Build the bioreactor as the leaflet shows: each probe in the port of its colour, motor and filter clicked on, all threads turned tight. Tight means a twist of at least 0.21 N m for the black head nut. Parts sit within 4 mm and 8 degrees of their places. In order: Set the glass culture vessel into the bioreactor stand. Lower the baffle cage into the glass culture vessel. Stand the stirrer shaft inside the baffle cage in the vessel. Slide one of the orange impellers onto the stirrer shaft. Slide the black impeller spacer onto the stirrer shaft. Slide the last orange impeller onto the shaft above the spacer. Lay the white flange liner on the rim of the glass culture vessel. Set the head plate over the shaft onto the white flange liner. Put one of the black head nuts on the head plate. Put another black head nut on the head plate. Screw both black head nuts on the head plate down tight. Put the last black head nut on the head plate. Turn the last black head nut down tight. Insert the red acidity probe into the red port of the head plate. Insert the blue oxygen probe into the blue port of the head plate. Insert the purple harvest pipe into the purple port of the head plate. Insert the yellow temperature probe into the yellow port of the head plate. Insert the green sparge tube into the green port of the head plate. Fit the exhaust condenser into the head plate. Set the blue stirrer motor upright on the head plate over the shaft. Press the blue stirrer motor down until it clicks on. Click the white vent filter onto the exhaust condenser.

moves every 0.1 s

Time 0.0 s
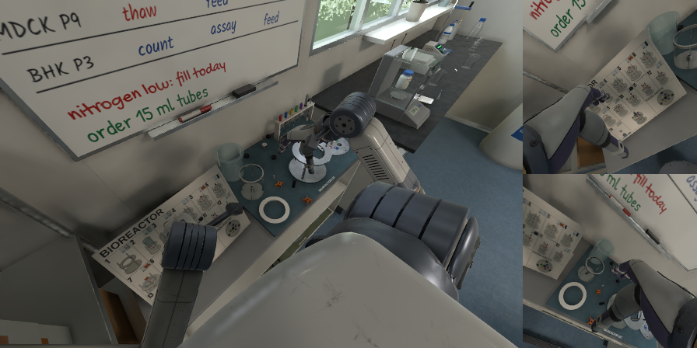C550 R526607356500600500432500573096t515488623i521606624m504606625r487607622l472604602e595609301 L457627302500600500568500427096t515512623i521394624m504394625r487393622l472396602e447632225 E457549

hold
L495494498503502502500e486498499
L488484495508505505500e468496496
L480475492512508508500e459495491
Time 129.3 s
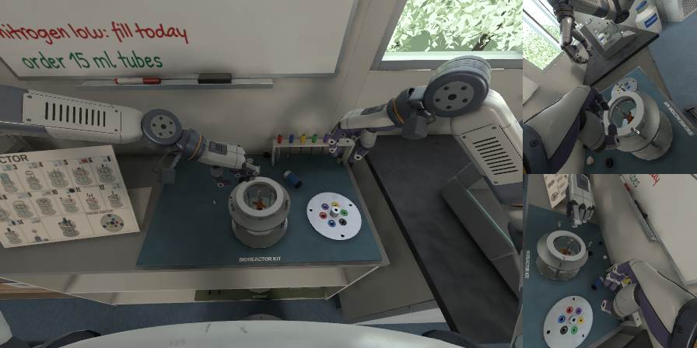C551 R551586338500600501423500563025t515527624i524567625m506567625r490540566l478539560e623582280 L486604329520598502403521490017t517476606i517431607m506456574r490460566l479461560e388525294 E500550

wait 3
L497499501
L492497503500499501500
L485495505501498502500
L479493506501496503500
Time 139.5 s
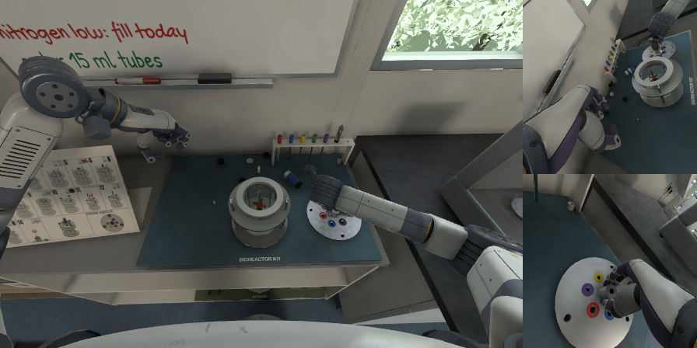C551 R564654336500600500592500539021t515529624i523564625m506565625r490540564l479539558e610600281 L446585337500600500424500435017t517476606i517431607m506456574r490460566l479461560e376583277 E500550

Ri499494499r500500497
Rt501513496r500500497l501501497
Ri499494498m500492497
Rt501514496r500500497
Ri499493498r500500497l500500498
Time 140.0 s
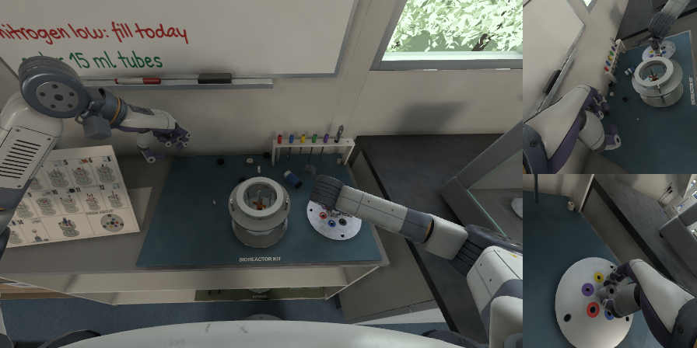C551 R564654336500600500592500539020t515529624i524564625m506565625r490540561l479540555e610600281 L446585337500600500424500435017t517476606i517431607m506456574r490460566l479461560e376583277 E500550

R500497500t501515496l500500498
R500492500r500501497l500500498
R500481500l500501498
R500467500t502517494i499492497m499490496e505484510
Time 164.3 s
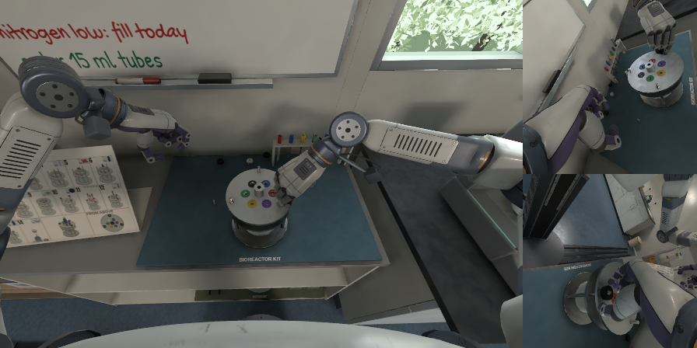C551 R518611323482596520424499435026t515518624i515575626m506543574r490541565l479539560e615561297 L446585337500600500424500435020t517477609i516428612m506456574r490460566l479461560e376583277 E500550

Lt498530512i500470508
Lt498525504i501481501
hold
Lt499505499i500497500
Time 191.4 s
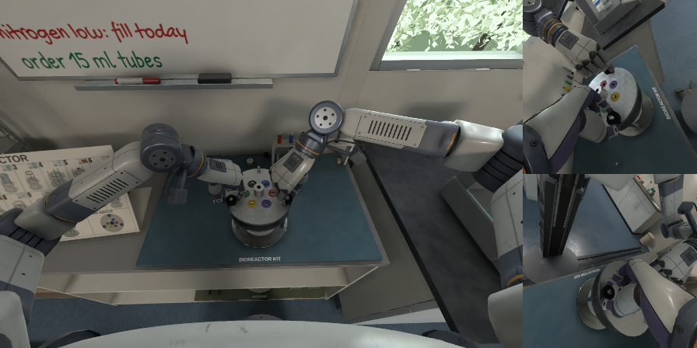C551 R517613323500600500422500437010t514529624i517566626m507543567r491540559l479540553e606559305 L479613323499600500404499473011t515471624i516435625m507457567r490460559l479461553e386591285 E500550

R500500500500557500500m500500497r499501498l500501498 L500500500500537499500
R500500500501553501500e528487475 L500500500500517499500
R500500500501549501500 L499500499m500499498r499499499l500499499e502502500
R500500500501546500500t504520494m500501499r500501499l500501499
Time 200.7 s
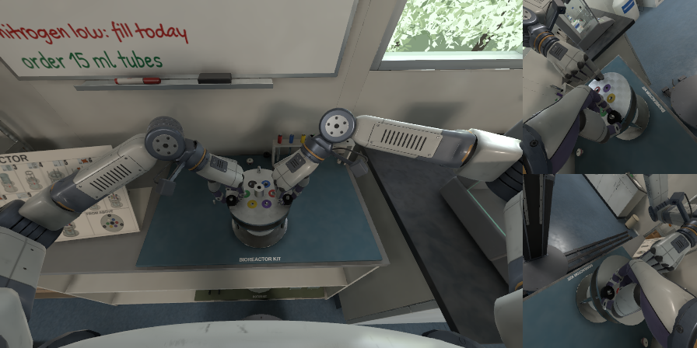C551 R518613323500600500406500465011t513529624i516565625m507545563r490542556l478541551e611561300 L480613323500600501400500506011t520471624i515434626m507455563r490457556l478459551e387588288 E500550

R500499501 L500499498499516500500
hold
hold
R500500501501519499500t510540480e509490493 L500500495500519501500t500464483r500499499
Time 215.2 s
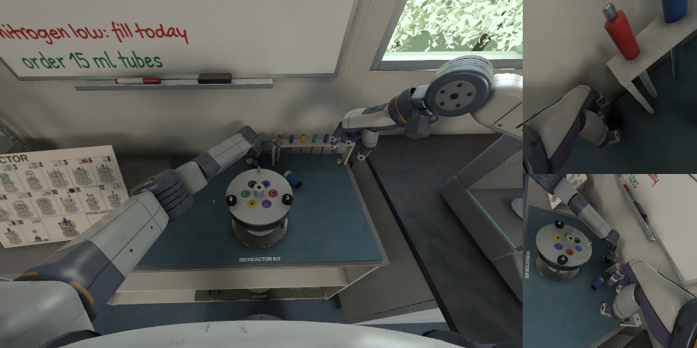C551 R551585338500600501422499563022t515521624i515573626m506544574r490540566l479539560e634545271 L494657403500600500496500400026t515482624i515424625m506457575r490460567l479461560e447592311 E500550

L500500500t500495500i499504500
hold
Li500504500
Lt500497500i500505500
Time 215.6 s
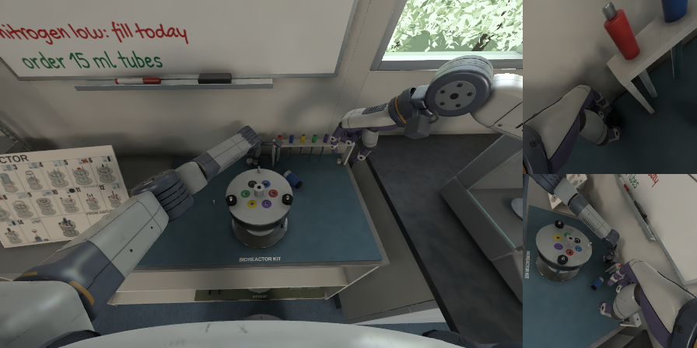C551 R551585338500600501422499563022t515521624i515573626m506544574r490540566l479539560e634545271 L494657403500600500496500400020t515477624i515428625m506457574r490460567l479461560e447592311 E500550

Lt500497500
Lt500497500i500504500
Lt500497500i500505500
Lt500497500
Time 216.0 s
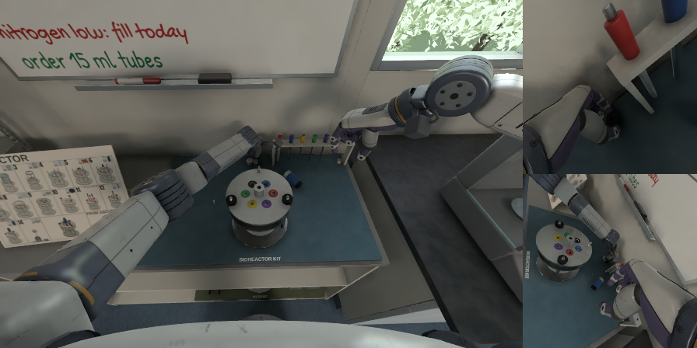C551 R551585338500600501422499563022t515521624i515573626m506544574r490540566l479539560e634545271 L494657403500600500496500400015t515474624i515432625m506457574r490460567l479461560e447592311 E500550

Lt500496500i500505500
Lt500496499i500504499m500500499r500500499l500500499
Lt501488497i502512496m500500497r500500497l500500497
Lt501481494i503519493l501500497
Lt501480493i503520493m500500497r500500497
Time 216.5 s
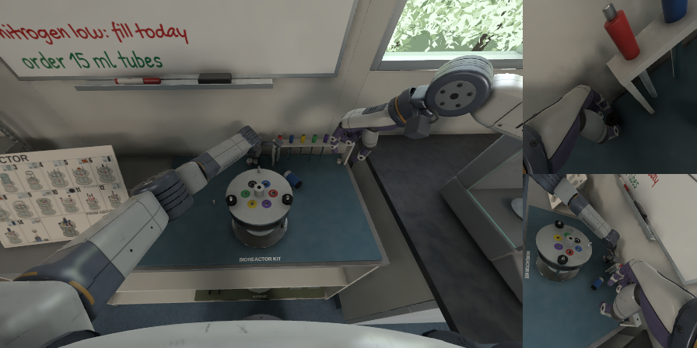C551 R551585338500600501422499563022t515521624i515573626m506544574r490540566l479539560e634545271 L494657403500600500496500400012t515473624i515435625m506457572r490460564l479461558e447592311 E500550

Lt502479493m500500497r500500497l501499497
Lm500500497r500500497
Lm500500497r500500497
Lt502480494m500500497r500500497l500500498
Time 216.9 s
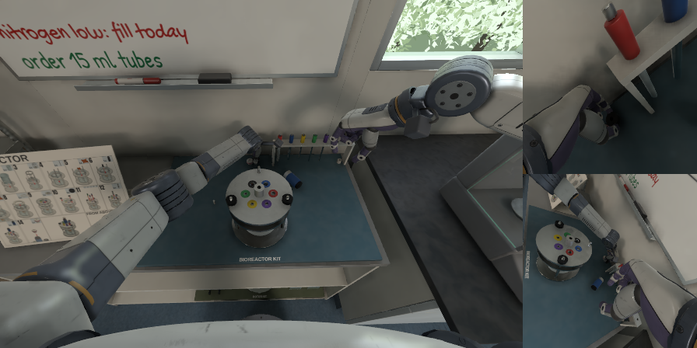C551 R551585338500600501422499563022t515521624i515573626m506544574r490540566l479539560e634545271 L494657403500600500496500400011t515472624i515435625m506456568r490460560l479460554e447592311 E500550

hold
L500497500m500500497r500499497l500499498
L500492500e494496502
L500482500m500500497l500499498e489492503
L499471500
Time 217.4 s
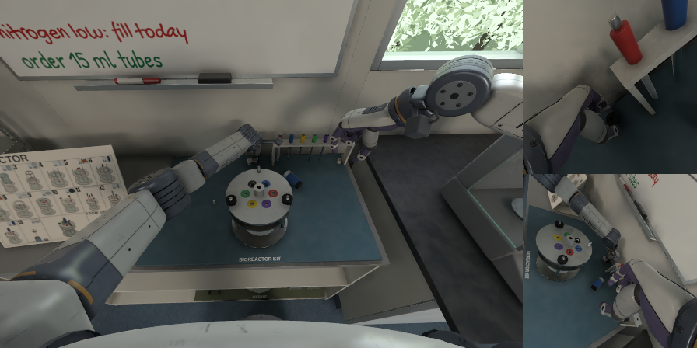C551 R551585338500600501422499563022t515521624i515573626m506544574r490540566l479539560e633545271 L494654403500600500496500400011t515472624i515435625m506456565r490459557l478459552e445591312 E500550

L500462498m500499498r500499499l500499499
L500457495500501500500
L502455486500503500500
L502455474500506500500m500499500r499499499
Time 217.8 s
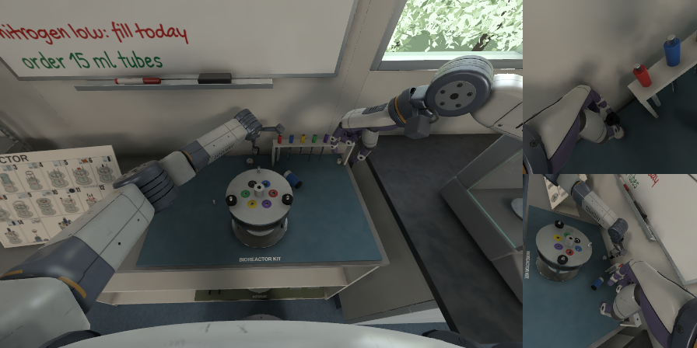C551 R551585338500600501422499563022t515521624i515573626m506544574r490540566l479539560e633545271 L494638401500600501494501400012t515472624i515435625m506455563r490458557l478458551e438587313 E500550

L502456463500509500500e462494497
L503458456499512500500e463494496
L503459453499513500500e466492496
L504460451499513500500
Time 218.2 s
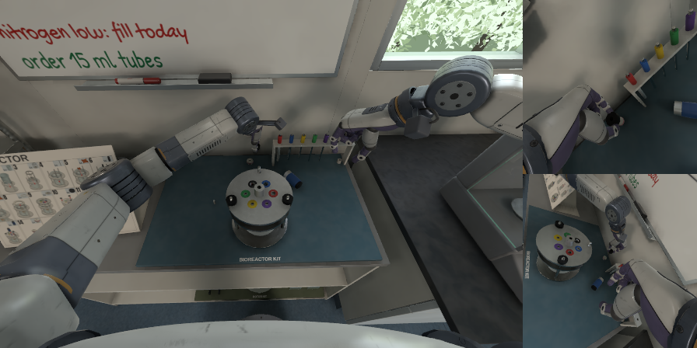C551 R551585338500600501422499563022t515521624i515573626m506544574r490540566l479539560e634545271 L496622385500600501480501402012t515472624i515435625m507455563r490458556l478458551e424585312 E500550

R500500500 L504461451499512500500
L504461451499513500500
L504460452499513500500
L504460452499513500500
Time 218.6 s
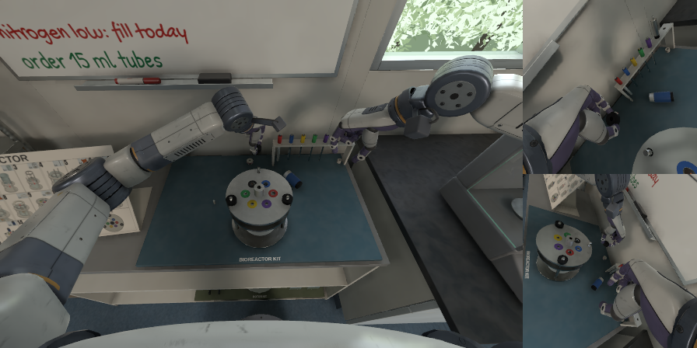C551 R551585338499600501422499563022t515521624i515573626m506544574r490540566l479539560e634545271 L497607367500600501465501406012t515472624i515435625m507455563r490458556l478458551e415582310 E500550

L504468454499512500500e487488499
L503485459499511500500
L502504471499508500500
L502520485
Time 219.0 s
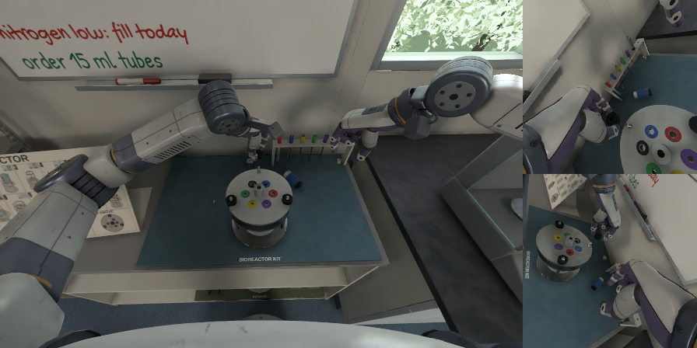C550 R551586338500600501422499563022t515521624i515573626m506544574r490540566l479539560e633545271 L498599351500600501452501412012t515472624i515435625m507455563r490458556l478458551e410580309 E500550

L501522496
L500515500
hold
hold
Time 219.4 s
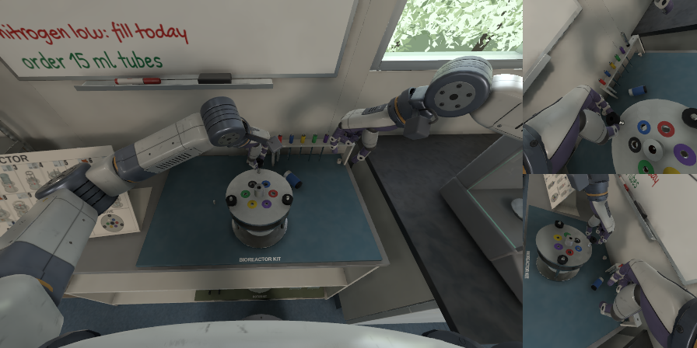C551 R551586338500600501422499563022t515521624i515573626m506544574r490540566l479539560e634545271 L498605350500600500451500413012t515472624i515435625m507455563r490458556l478458551e409583307 E500550

hold
L501502499500500501500
L501505499
L501508499
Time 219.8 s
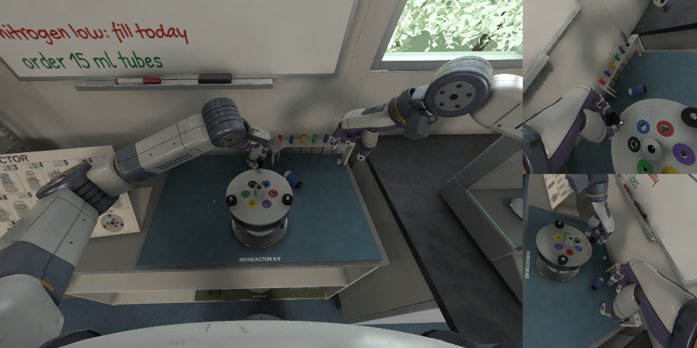C551 R551586338500600501422499563022t515521624i515573626m506544574r490540566l479539560e634545271 L498606350499600500451500413012t515472624i515435625m507455563r490458556l478458551e410584307 E500550

L501510499
L500512499
L500513500
L500510500
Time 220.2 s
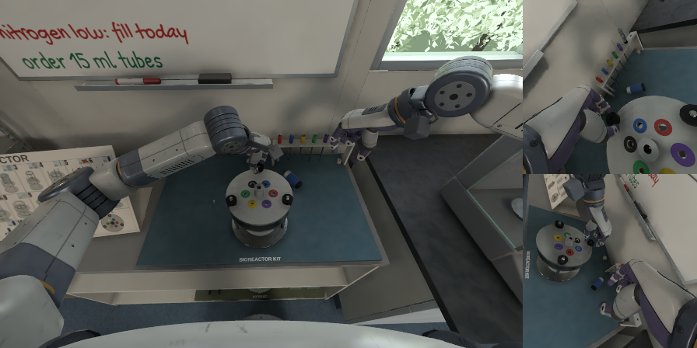C551 R551586338500600501422499563022t515521624i515573626m506544574r490540566l479539560e634545271 L498610350499600500451500413012t515472624i515435625m507455563r490458556l478458551e410586306 E500550

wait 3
Lt501489497i502510497
L500500500t500499500i500500501
Lt500502500i500498500
Lt500504500i500496500
Lt500509500i500492499m500500502r500501502l500501501
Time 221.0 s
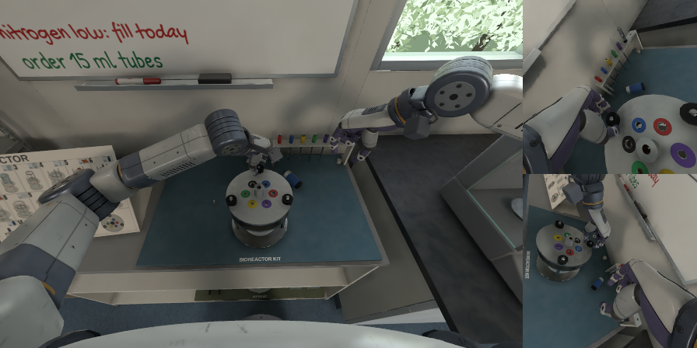C550 R551586338500600501422499563022t515521624i515573626m506544574r490540566l479539560e634545271 L498611350499600500451500413016t515475624i515433625m506455563r490458556l478458551e409586306 E500550

Li500492500m500501506r501503503l501502505
Lt500505500r500501506l500501503
Lm500500506r500501504l501502506
Lm500500505r500500503
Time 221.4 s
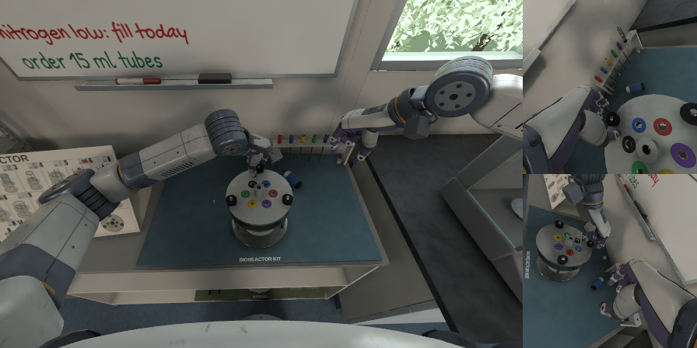C551 R551586338500600501422499563022t515521624i515573626m506544574r490540566l479539560e634545271 L498612350499600500451500413026t515482624i515425625m506456568r490460560l478460555e409586306 E500550

Lm500501505r500500502
Lr500500502l500500502
Lr500500502
Lr500500502
L500500500500501500500t500506500i500493500r500500502
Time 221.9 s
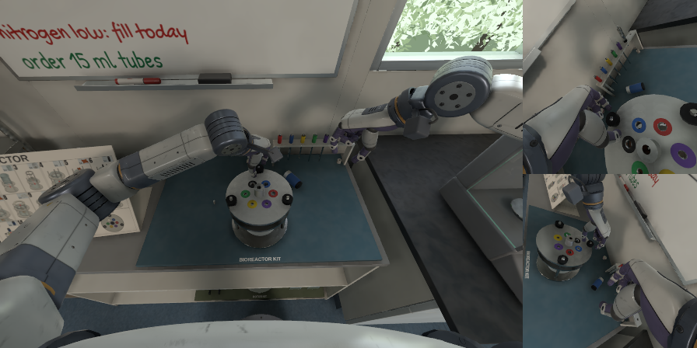C551 R551586338500600501422499563022t515521624i515573626m506544574r490540566l479539560e634545271 L498612350499600500451500413026t515482624i515425625m506457574r490460564l478461559e409586306 E500550

L499500500500508499500t500508500i500492500
L499501501501515497500
L498501501501520496500
L497501501501521496500
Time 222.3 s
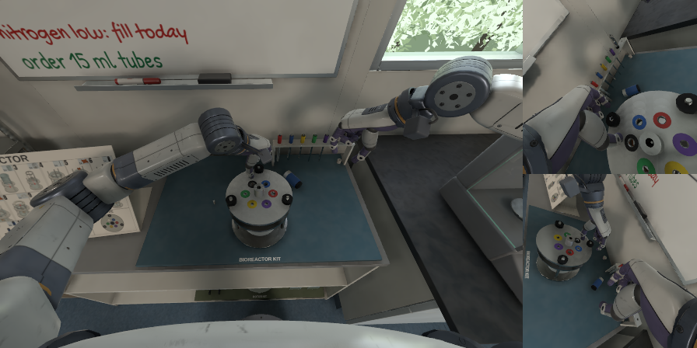C551 R551586338500600501422499563022t515521624i515573626m506544574r490540566l479539560e633545271 L498612350502600501438502422038t515489624i515417625m506457574r490460566l478461559e406586304 E500550

L498501501501522496500
L498501501501522496500
L498501501501521496500
L498501501501521496500
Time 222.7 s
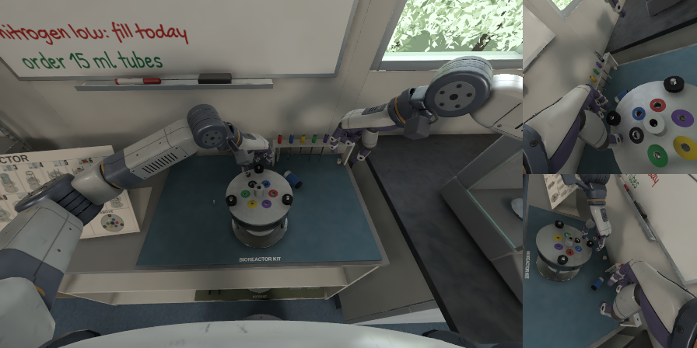C551 R551586338500600501422499563022t515521624i515573626m506544574r490540566l479539560e633545271 L497612350507600501418506443038t515490624i515417625m506457574r490460566l478461559e402586302 E500550

L498501501501521496500
L498500501501522496500
L498500501501522496500
L498501501501522496500
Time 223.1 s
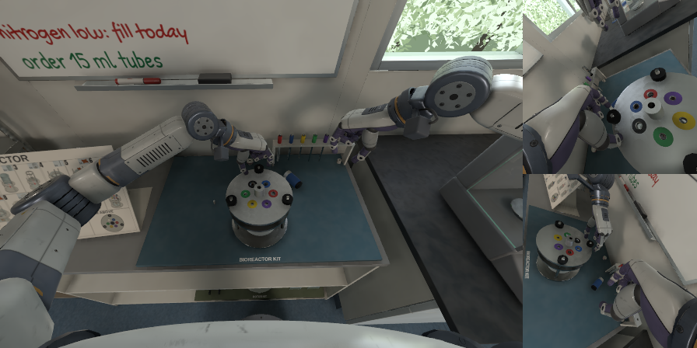C551 R551586338500600501422499563022t515521624i515573626m506544574r490540566l479539560e634545271 L497612350513599499406512468038t515490624i515417625m506457574r490460566l478461559e401586301 E500550

L499502501501521496500
L499501501501521496500
L498502501501521496500
L498503502500522496500
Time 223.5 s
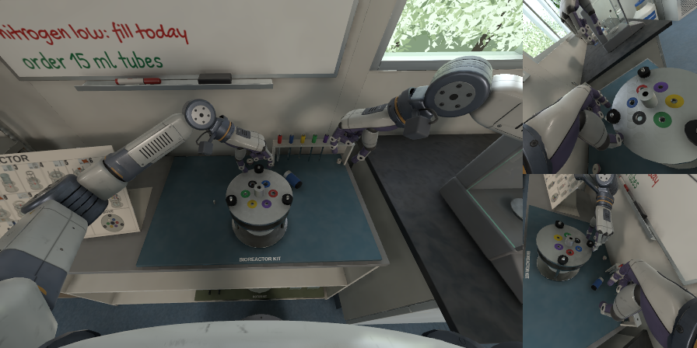C550 R551586338500600501422499563022t515521624i515573626m506544574r490540566l479539560e634545271 L497612351517599497402516492038t516489624i515417625m506457574r490460566l478461559e404587303 E500550

L498503502501522496500t499501501
L498504502501522497500t498501501
L498505502501521497500t497502501
L498506503501521497500t495503500
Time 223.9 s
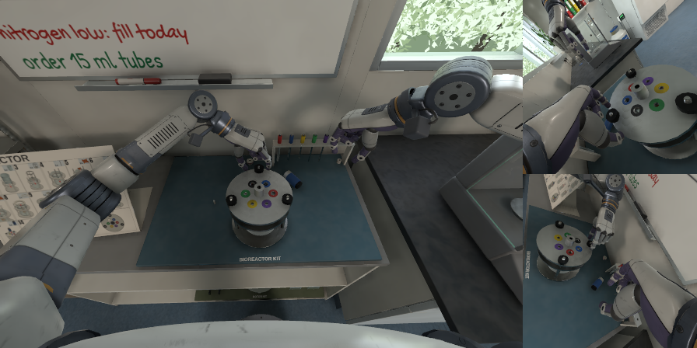C550 R551586338500600501422499563022t515521624i515573626m506544574r490540566l479539560e634545271 L496612351520598492405521524037t516489625i515417625m506457574r490460566l478461559e410587306 E500550

L498503503501521496500t498501500
L497500501501521496500t500500499
L490500498500514497500e505494505
L483500497t501500500
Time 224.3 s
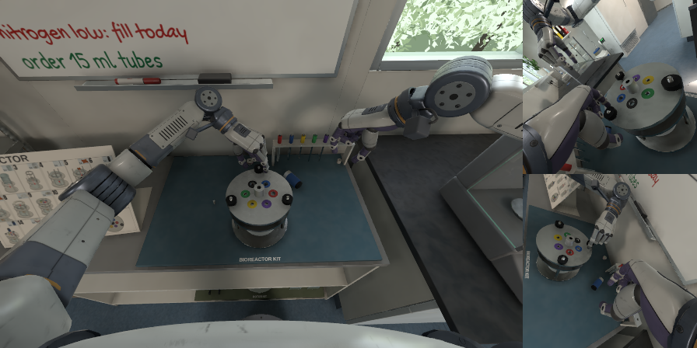C551 R551586338500600501422499563022t515521624i515573626m506544574r490540566l479539560e633545271 L495613351523597487416526547038t514490624i515417625m506457574r490460566l478461559e416586309 E500550

L478501499
L480501501
L483500507i500506500
L487500512i500509501
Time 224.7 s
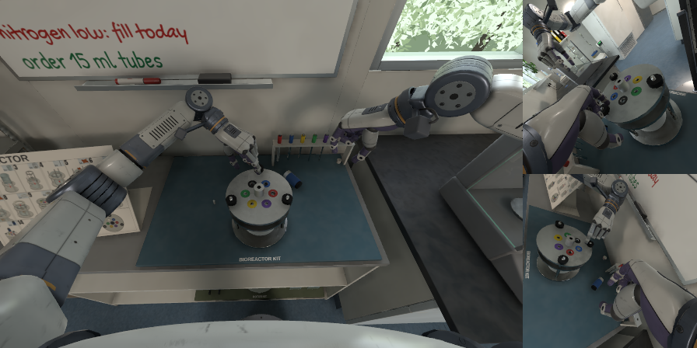C550 R551585338500600501422499563022t515521624i515573626m506544574r490540566l479539560e634545271 L488613351523596487416526548042t515490625i516410625m506457574r490460566l478461559e412586308 E500550

L492500517i499510501
L498500520i498511500
L506501520i497510500
L513502515i497504499
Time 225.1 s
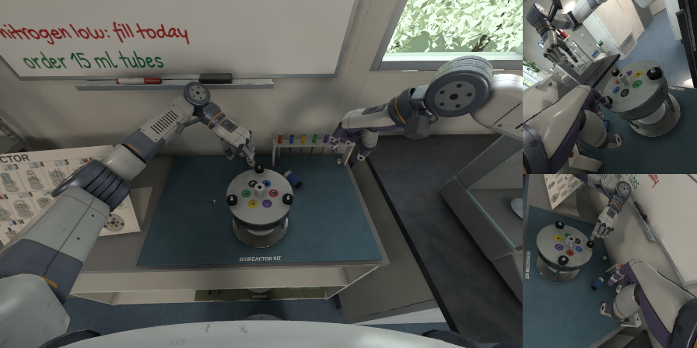C550 R551585338500600501422499563022t515521624i515573626m506544574r490540566l479539560e634545271 L486613357523596487416527548036t515490625i516421626m506457574r490460566l478461559e416583310 E500550

L516501507501499501500i499497500
L516499500i499495500
L514499494i500495500
L512500488i500493500
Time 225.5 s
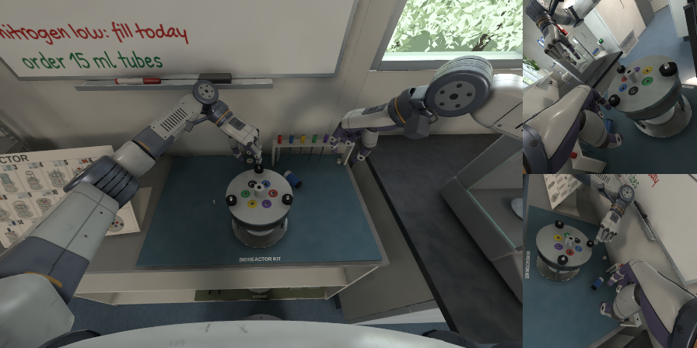C551 R551585338500600501422499563022t515521624i515573626m506544574r490540566l479539560e634545271 L492613358522597488416526547035t515490625i514423625m506457574r490460566l478461559e420583312 E500550

L508501484i501491500
L502500481i501491500
L494499480i503494500
L487499485
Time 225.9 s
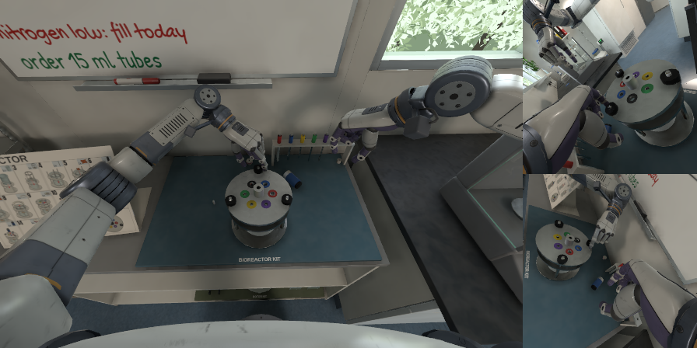C551 R551586338499600500422499563022t515521624i515573626m506544574r490540566l479539560e633545270 L493613353522597488415525547040t515490625i514413625m507457574r490460566l478461559e416586309 E500550

L483500493i503502500
L482501500i501504500
L485500506i501506501e493495500
L488500511i499509501
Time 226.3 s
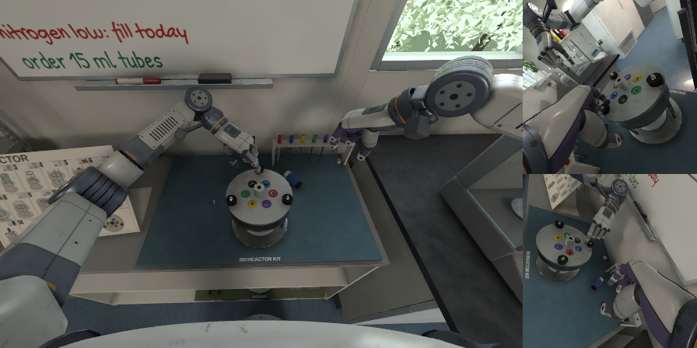C550 R551585338500600501422499563022t515521624i515573626m506544574r490540566l479539560e633545271 L488613351522597487416526548043t515490625i517408625m507457574r490460566l478461559e412586307 E500550

L492500516i499511501
L498501519i498511500
L505501520i496512500
L512502517i496508499
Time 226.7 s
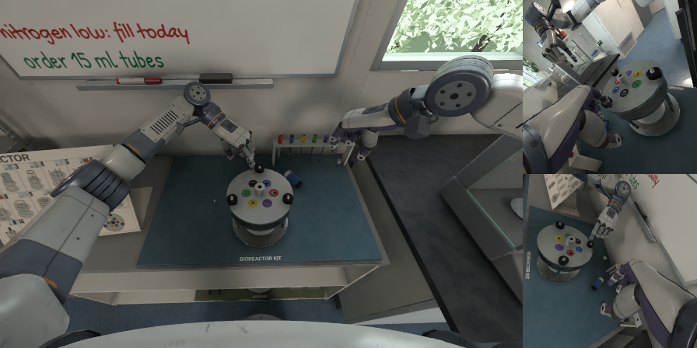C550 R551585338500600501422499563022t515521624i515573626m506544574r490540566l479539560e634545271 L487613357523597487416526548037t515490625i518420626m507457574r490460566l478461559e416583310 E500550

L510501509i497500500
Li498496500
Li499495500
L499500499
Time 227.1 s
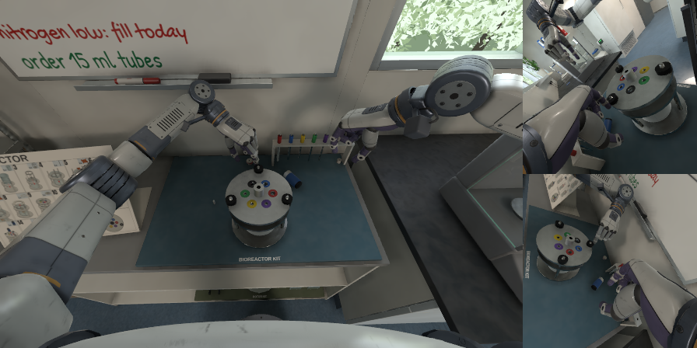C550 R551585338500600501422499563022t515521624i515573626m506544574r490540566l479539560e633545271 L488613359522597488416526547037t515490625i514419626m507457574r490460566l478461559e418583312 E500550

Li501497500
L504500499i501497500
L510500498
L514500495
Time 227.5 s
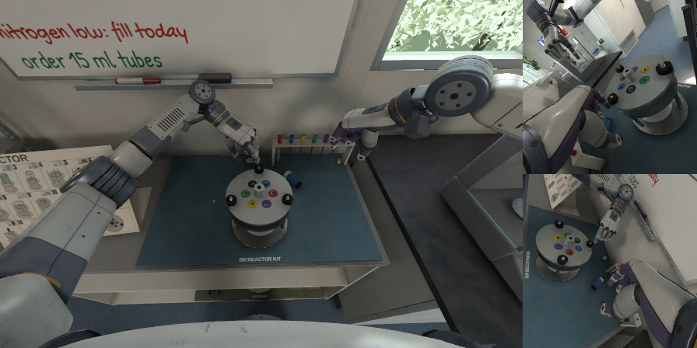C551 R551585338500600501422499563022t515521624i515573626m506544574r490540566l479539560e634545271 L490613359522597488416526547037t515490625i515420625m507457574r490460566l478461559e419583311 E500550

L514500490i500495500
L511500485i500493500
L505500482i501491500
L498500480
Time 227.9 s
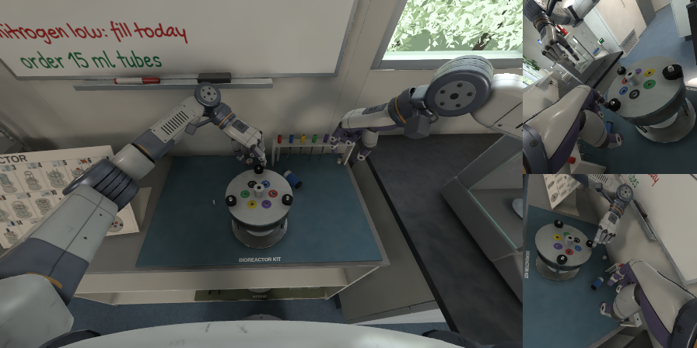C551 R551586337500600500422499563022t515521624i515573626m506544574r490540566l479539560e633545270 L493613356522597488415526547038t515490625i513417625m507457574r490460566l478461559e418585310 E500550

L490499483i503497500
L485500490i503501500
L483501497i502503500
L484501504i501505501e491496498
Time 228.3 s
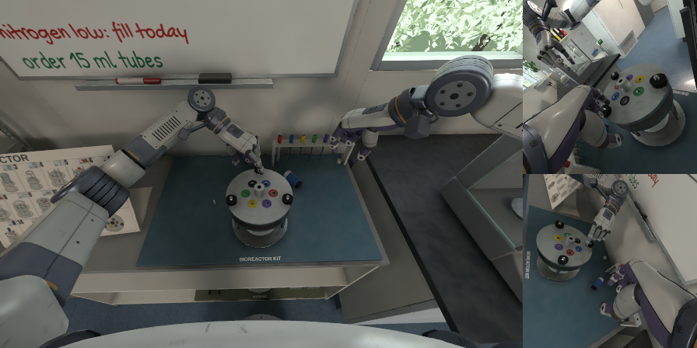C550 R551585338500600501422499563022t515521624i515573626m506544574r490540566l479539560e634545271 L490613351522597488416525547042t515490625i516409625m507457574r490460566l478461559e413586308 E500550

L486500509i500508501
L490500513i499510501
L495501517i499511500
L502501519i498510500
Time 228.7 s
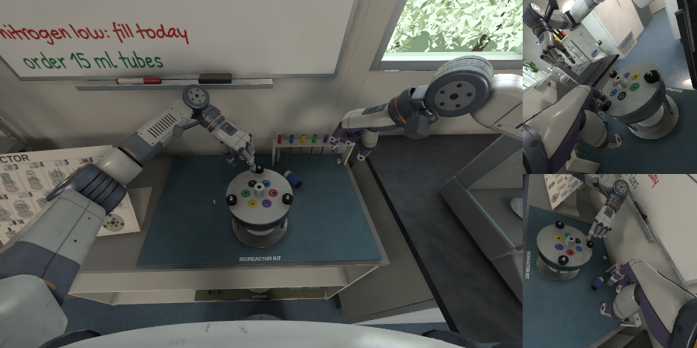C550 R551585338500600501422499563022t515521624i515573626m506544574r490540566l479539560e634545271 L486613354522597487416526548039t515490625i519416626m507457574r490460566l478461559e413585309 E500550

L510501518i498506499
L515501511i497500500
L516500503i498497500
L514500496i498494500
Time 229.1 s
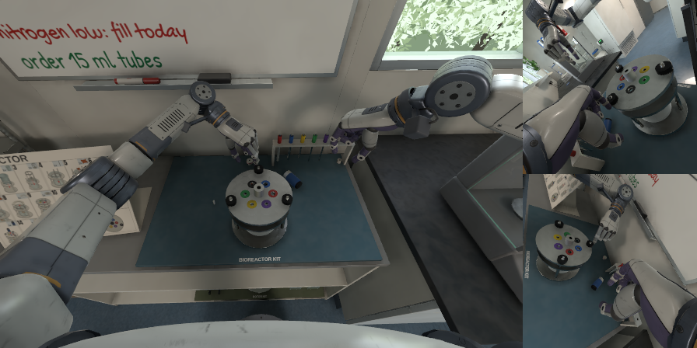C551 R551586338500600500422499563022t515521624i515573626m506544574r490540566l479539560e633545270 L489614358522597487416526547036t515490625i516422625m507457574r490460566l478461559e419583311 E500550

L513499491i499493500
L511500486i500491500
L506500482i501489500
L499500479i502490500
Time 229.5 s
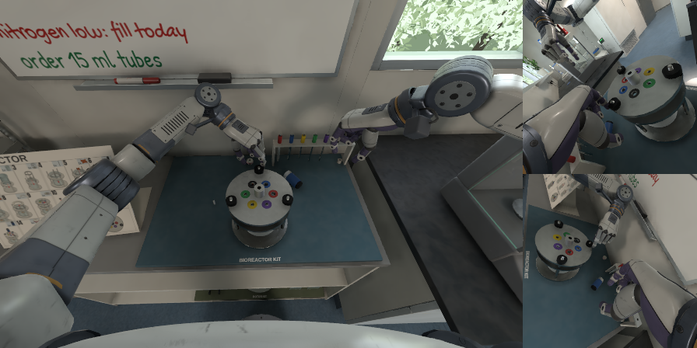C551 R551586337500600500422499563022t515521624i515573626m506544574r490540566l479539560e634545270 L493614356523597488415526547037t515490625i513419625m507457574r490460566l478461559e419585310 E500550

L490498481i503496500
L484499488
L483501497i502502501
L484501504i501505501e491496498
